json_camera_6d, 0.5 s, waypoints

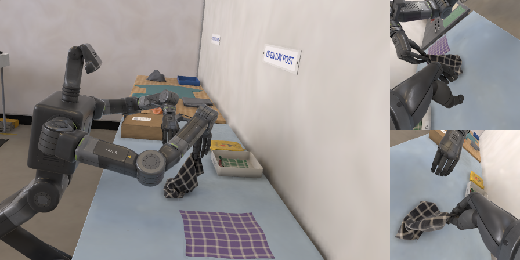R 2 101 1482, -13 95 28, 1 -28 96, 0, tips 15 37 125, 20 51 126, 4 47 126, -13 47 122, -27 49 109. L -137 65 1647, -12 95 27, -22 -29 93, 45, tips 15 -16 124, 21 -77 125, 4 -77 125, -13 -77 122, -27 -79 109. Base. Camera 674, 10 -96 -28
{"right": {"position": [0.002, 0.101, 1.482], "rotation": [-0.991, -0.129, -0.028, 0.009, -0.279, 0.960], "gripper": 0.000, "thumb": [0.015, 0.037, 0.125], "index": [0.020, 0.051, 0.126], "middle": [0.004, 0.047, 0.126], "ring": [-0.013, 0.047, 0.122], "little": [-0.027, 0.049, 0.109]}, "left": {"position": [-0.137, 0.065, 1.647], "rotation": [-0.968, -0.049, -0.247, -0.222, -0.293, 0.930], "gripper": 0.045, "thumb": [0.015, -0.016, 0.124], "index": [0.021, -0.077, 0.125], "middle": [0.004, -0.077, 0.125], "ring": [-0.013, -0.077, 0.122], "little": [-0.027, -0.079, 0.109]}, "base": [0.000, 0.000, 0.000]}

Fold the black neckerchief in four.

{"right": {"position": [0.038, 0.151, 1.502], "rotation": [-0.997, -0.072, -0.034, -0.013, -0.279, 0.960], "gripper": 0.000, "thumb": [0.017, 0.059, 0.117], "index": [0.020, 0.039, 0.121], "middle": [0.005, 0.042, 0.123], "ring": [-0.013, 0.048, 0.122], "little": [-0.028, 0.049, 0.109]}, "left": {"position": [-0.141, 0.082, 1.637], "rotation": [-0.979, -0.056, -0.198, -0.174, -0.289, 0.941], "gripper": 0.045, "thumb": [0.015, -0.017, 0.124], "index": [0.021, -0.077, 0.125], "middle": [0.004, -0.077, 0.125], "ring": [-0.013, -0.077, 0.122], "little": [-0.028, -0.079, 0.110]}, "base": [0.000, 0.000, 0.000]}
